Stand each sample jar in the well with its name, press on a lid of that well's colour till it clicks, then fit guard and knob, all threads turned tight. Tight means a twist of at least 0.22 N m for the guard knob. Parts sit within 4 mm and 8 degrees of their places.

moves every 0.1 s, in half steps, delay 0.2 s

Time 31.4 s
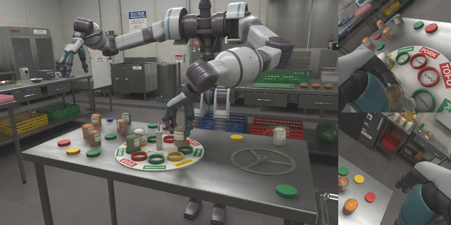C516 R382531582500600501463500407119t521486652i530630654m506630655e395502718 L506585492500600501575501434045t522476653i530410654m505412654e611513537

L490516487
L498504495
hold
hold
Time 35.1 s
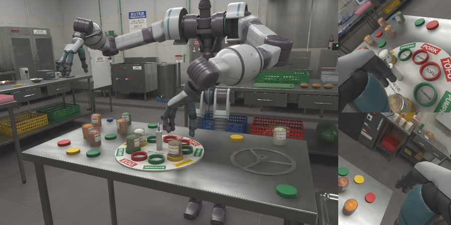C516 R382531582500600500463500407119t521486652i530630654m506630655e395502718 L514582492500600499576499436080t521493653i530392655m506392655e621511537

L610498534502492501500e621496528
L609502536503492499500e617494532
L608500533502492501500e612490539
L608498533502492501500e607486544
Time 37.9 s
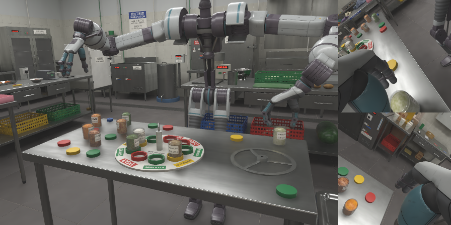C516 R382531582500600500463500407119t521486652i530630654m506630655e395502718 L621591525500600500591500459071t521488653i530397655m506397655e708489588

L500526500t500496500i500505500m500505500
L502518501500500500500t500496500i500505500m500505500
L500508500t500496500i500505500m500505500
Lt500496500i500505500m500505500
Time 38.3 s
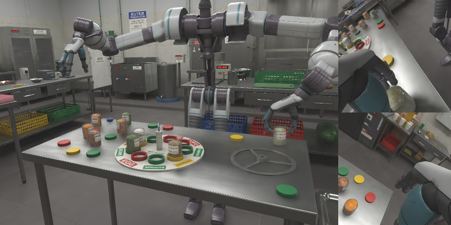C516 R382531582500600500463500407119t521486652i530630654m506630655e395502718 L621597525500600500592500460060t521483653i530403655m506403655e707491586

Lt500496500i500505500m500505500
Lt500496500i500505500m500505500
Lt500496500i500505500m500505500
Lt500501500i499500500m500501500
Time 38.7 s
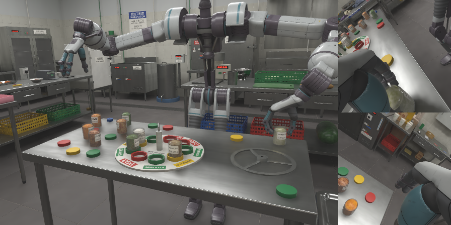C516 R382531582500600500463500407119t521486652i530630654m506630655e395502718 L621598525500600500592500460050t521479653i530409655m506409655e707492586

Lt501487499i500507499m500503499
Lt502474495i500515497m500507498
L500498500t503464491i500522494m500511496
L493484497500498500500m501512496
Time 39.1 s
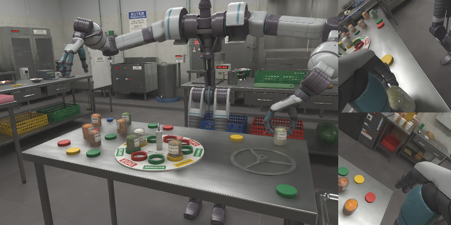C516 R382531582500600500463500407119t521486652i530630654m506630655e395502718 L621598525500600500592500460046t522477653i530410655m506410655e707492586

L481468494500494500500t503465490i499525493m501515496
L455458487500484500500m501514496
L430458481500474500500
L409464474500468500500
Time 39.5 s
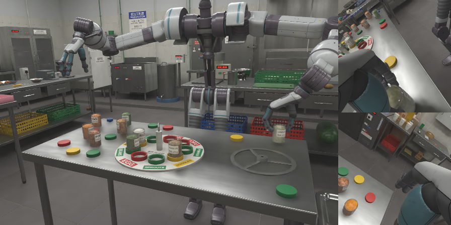C516 R382531582500600500463500407119t521486652i530630654m506630655e395502718 L616592523500600500594500465045t522476653i530411654m506411655e707491586

L398470469499464502500e474512465
L392474467499462502500
L392476467499462502500
L392476469499460502500
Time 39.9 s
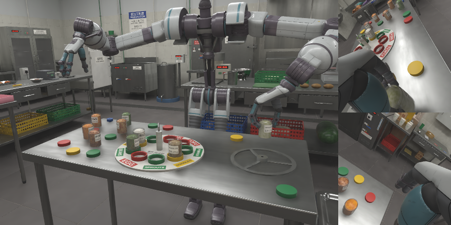C516 R382532582500600501463500407119t521486652i530630654m506630655e395502718 L596586517501600500599499490045t522476653i530411655m506411655e702493579

L392478469499460502500
L392478469499462502500
L392478467497462501500e444516448
L392480467497462501500e439516445
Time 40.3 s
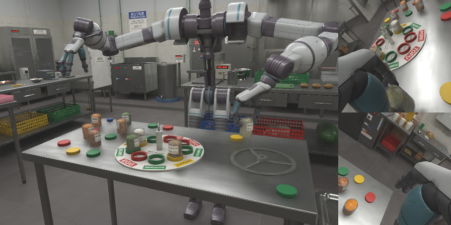C516 R382531582500600500463500407119t521486652i530630654m506630655e395502718 L573581510501600501598499518045t522476653i530411654m506411655e692499570

L390478466497462501500
L392482469497460501500
L392476467497460501500
L392478467497462501500
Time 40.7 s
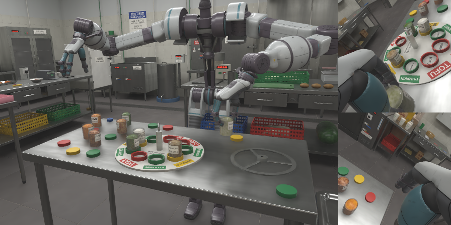C516 R382531582500600501463500407119t521486652i530630654m506630655e395502718 L550577503500600501589499545045t522476653i530411654m506411655e678503558

L392478467497462501500t501465490e402528449
L392482467498460499500e395526451
L390484466498460499500e387526454
L390494466498460499500e378528459
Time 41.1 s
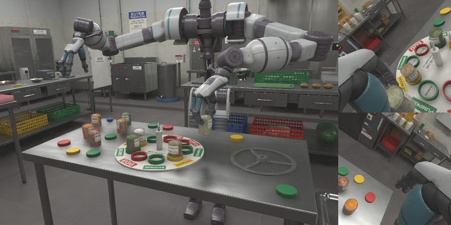C516 R382531582500600501463500407119t521486652i530630654m506630655e395502718 L528572496500600501573500568045t521476653i530411654m506411655e658509547

L389496464498460499500e373526465
L389498464498460499500e367522471
L392502467496462498500e366518478
L403512472496466498500e377518487
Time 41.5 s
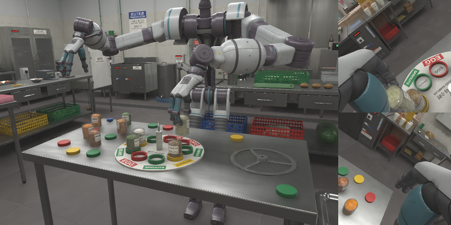C516 R382531582500600501463500407119t521486652i530630654m506630655e395502718 L505571489500600501550499586045t521476653i530411654m506411655e632514540

L419524476498472499500e393520496
L443548480498478499500e419526507
L464568487496484498500e442530512
L482570492
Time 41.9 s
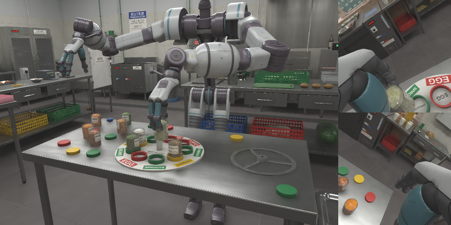C516 R382531582500600500463500407119t521486652i530630654m506630655e395502718 L487576484500600501531499595045t521476653i530411654m506411655e609518538

L493554497498496499500
L499526497
hold
L502502501
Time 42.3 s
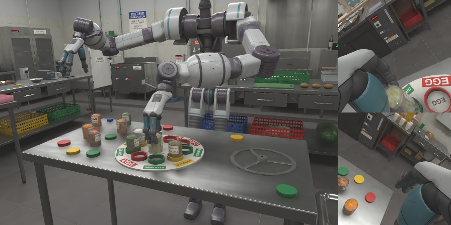C516 R382531582500600500463500407119t521486652i530630654m506630655e395502718 L484587483500600500527500596045t521476653i530411654m506411655e604523540

hold
hold
hold
L500504500
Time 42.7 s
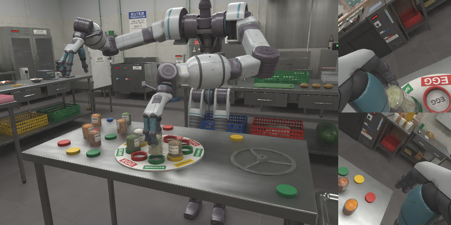C516 R382531582500600500463500407119t521486652i530630654m506630655e395502718 L484587483500600500527500596045t521476653i530411654m506411655e604523540

L497510501
L497518503
L497522503
L499526502
L500526500
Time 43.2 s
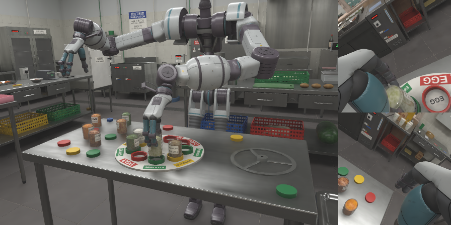C516 R382531582500600500463500407119t521486652i530630654m506630655e395502718 L484590483500600500527500596045t521476653i530411654m506411655e603525541

L500522500
L499520502e499504502
L498510499
L498504499t504464491
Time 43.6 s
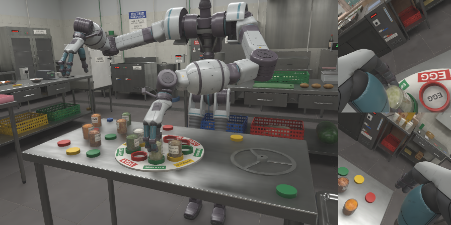C516 R382531582500600500463500407119t521486652i530630654m506630655e395502718 L484595483501600500527500596045t520476653i530411654m506411655e602527542

hold
hold
hold
R504494491500504500500t500503501i500497501m500497500 Lt502481496i500512497m500507498
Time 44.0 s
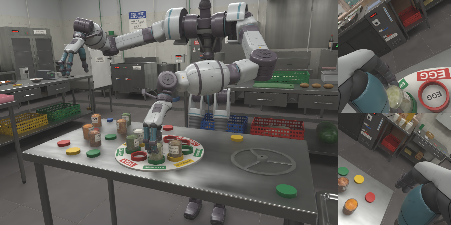C516 R382531582500600500463500407119t521486652i530630654m506630655e395502718 L484596483500600500527500596045t520476653i530412654m506411655e602527542

R510490482500508500500t500506501i500493501m500493500 Lt500499500i500499500m500501500
R518506468500514500500t500510501i500490501m500490500 Lt500501500m500499500
R525532456500520500500t500511501i500490500m500489500 L499502502
R533558442500526500500t500511500i500491500m500489500 Lt501500500i500499500m500499500
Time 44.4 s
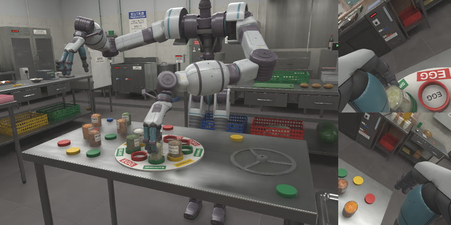C516 R384531579500600500458500409110t521493653i530622655m506624654e395506713 L484596483500600500527500596048t520479653i530410655m505410655e602527542

R539568434500530500500t500511500i500490500m500489500 Lt500501500m500499500
R542574431500530500500t500503500i500498500m500499500 L500496500t500504500i500495500m500495500
R541574430499530502500t500514500i500491500m500495500 L500490500t501507500i500491500m501491500
R542574431501532503500t500501500i500499500m500498500 L503476499t501508500i500489500m501489500
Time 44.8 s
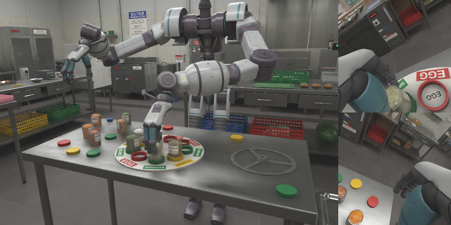C516 R392544566501600500440501420086t522505653i530611655m506612654e398523697 L484596483501600500527500596052t520480653i530408655m505407655e602527542

R542576431501532503500i500500499m500499500 L506466501t501508500i500489500m500490500
R542576431499532502500t501512500i500492500m500494500 L514448502
R542578431499532502500t500499500i500499500m500498500 L526438505t501503500i500497500e536470487
R542576433501532503500 L551440507500502500500e559470488
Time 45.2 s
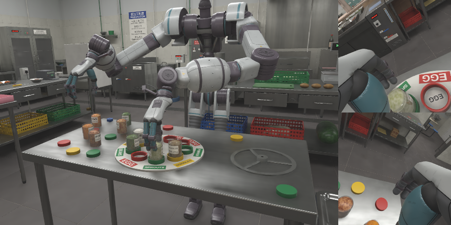C516 R401560551501600500423501436079t522510654i530608654m506610655e407538679 L485589483500600500527500596073t521489653i530395655m506395655e605524541

R542576433501532503500 L574454510e580478495
R539576439500528500500 L594470514503502499500e597484502
R535572448500524500500 L602474515502504501500e604484505
R521558466499518502500 L604474516e608482511
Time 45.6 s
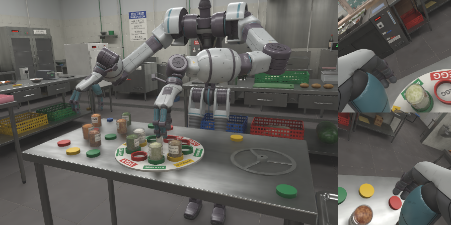C516 R409575537501600500411501454080t521508654i530608655m506608654e418549661 L499578485500600499528501596075t521490653i530394655m506394655e620519540

R512544481499510502500 L604476516503502499500e604480516
R503522493499504502500 L604474516503502499500e602476522
L604474516e602474526
L606476517503504499500e602472531
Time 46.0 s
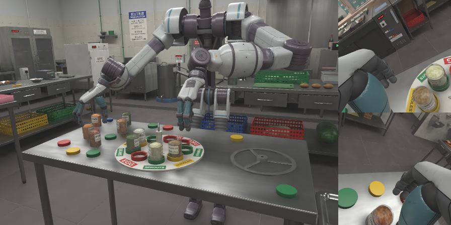C516 R413584532500600500407500462080t521508654i530608655m506608654e424553655 L521573488500600499530501595075t521490653i530394655m506394655e643515543

L607476515e601468534
L605476514e598466540
L604476516502502501500e597464544
L604476516e594462549
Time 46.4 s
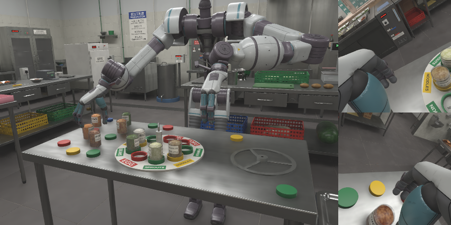C516 R413584532500600500407500462080t521508654i530608655m506608654e424553655 L543568492500600499532501595075t521490653i530394655m506394655e664509550

L604478516501504498500
R500498500 L603472514
L604476516503502499500
L604476516502502501500
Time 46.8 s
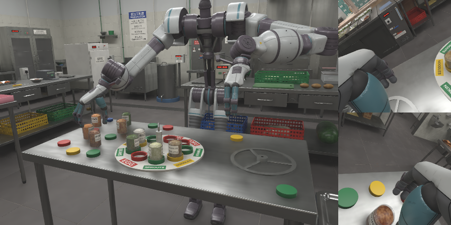C516 R413584532500600500407500462080t521508654i530608655m506608654e424553655 L565562495500600499534501594075t521490653i530394655m506394655e683501562

L603474514
L603474514502502501500
L602476515503504499500
L598476516
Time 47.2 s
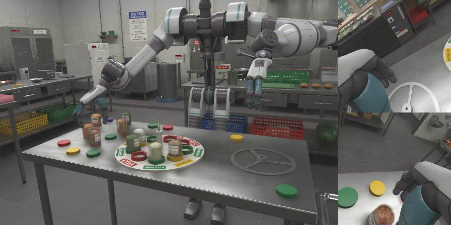C516 R413585532500600500407500462080t521508654i530608655m506608654e424553655 L587557498500600499535501594075t521490653i530394655m506394655e700491576

L588478514500502500500
L568484509
L545490506
L521496502
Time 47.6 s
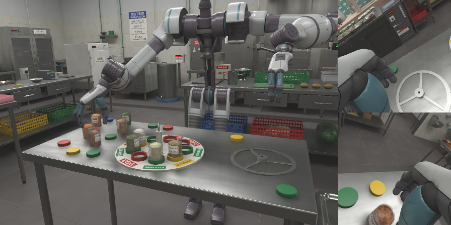C516 R413585532500600500407500462080t521508654i530608655m506608654e424553655 L605552501500600499537501593075t521490653i530394655m506394655e711481591

L507498499
hold
hold
R503512497i500499500m500498500
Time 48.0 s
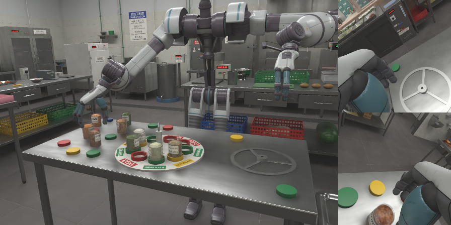C516 R413585532500600500407500462080t521508654i530608655m506608654e424553655 L608552501500600500537500593075t521490653i530394655m506394655e712480593

R504526495t500503500i500496500m500495500
R504538495
R502542496t500503500i500496500m500495500
R502542496t500503500i500495500m500495500
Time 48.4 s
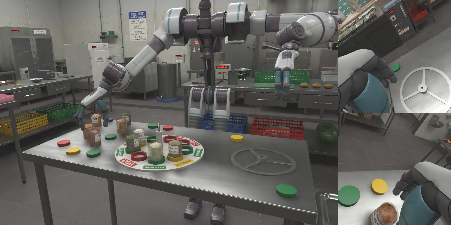C516 R413589531500600500407500462075t521510654i530605655m506604654e425554655 L608552501500600500537500593075t521490653i530394655m506394655e712480593

R503538499t500503500m500495500
R500528500t500503500i500495500m500495500
R500518500t500504500i500495500m500495500
R500506500i500495500m500495500
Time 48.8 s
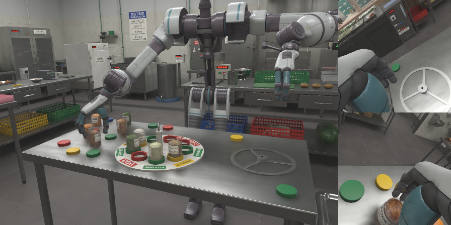C516 R414597531500600500407500462066t521513654i530600655m506598655e428557656 L608552501500600500537500593075t521490653i530394655m506394655e712480593

Rt500504500i500495500m500495500
Rt500504500i500494500m500495500
R500500500t500504500i500494500m500495500
Rt500505500i500494500m500495500
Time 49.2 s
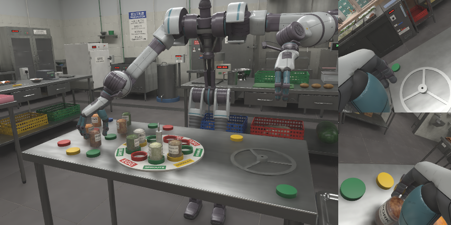C516 R414598531500600500407500462056t521517654i530594655m506592655e428557656 L608552501500600500537500593075t521490653i530394655m506394655e712480593

Rt500505500i500494500m500495500
Rt500500499i500499500m500495500
Rt500507499i500495499m500498499
R502498501t501522496i500487497m500495498
R506484501500498500500t503535492i500480494m500492496e492492499
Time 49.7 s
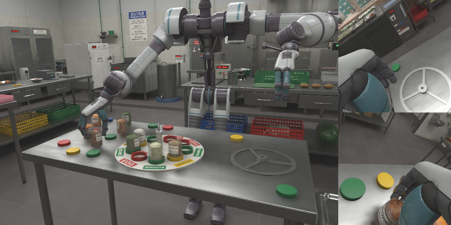C516 R414598531500600500407500462049t521519653i530589655m506587655e428557656 L608552501500600500537500593075t521490653i530394655m506394655e712480593

R513466499500496500500t503537491i500478493m500489496e488488497
R534448502500492500500t503536491i499476493m500487496
R561442504500486500500t503536491
R583438505500480500500
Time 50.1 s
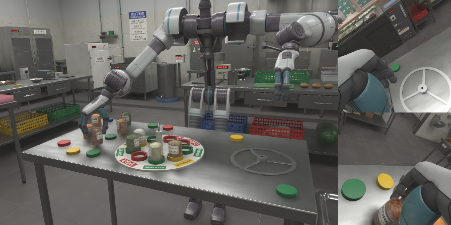C516 R416593531500600500408500460045t521522653i530588654m506587654e426556656 L608552501500600500537500593075t521490653i530394655m506394655e712480593

R592436504502476501500
R595438506503474499500e499492487
R598440505501474498500e501492483
R602452505501474498500e506498481
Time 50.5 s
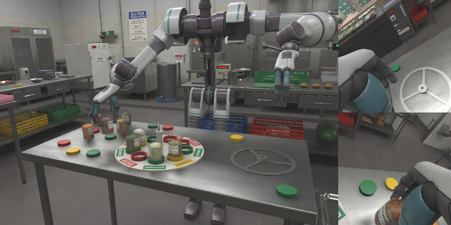C516 R433580532499600500415499447045t521522653i529587654m505586654e426555654 L608552501500600500537500593075t521490653i530394655m506394655e712480593

R611468506503472499500e514506478
R613484505503472499500e519510480
R615492506501470498500e523512482
R615500506501470498500e525516482
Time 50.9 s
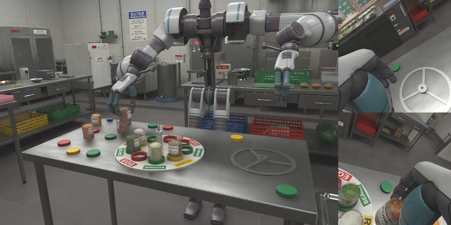C516 R455572533499600500427500432045t521522653i529587654m505586654e429556650 L608552501500600500537500593075t521490653i530394655m506394655e712480593

R614506508501470498500e528518479
R609520505500472500500e529520484
R604536505500474500500e530522491
R593554507501478498500e530526500
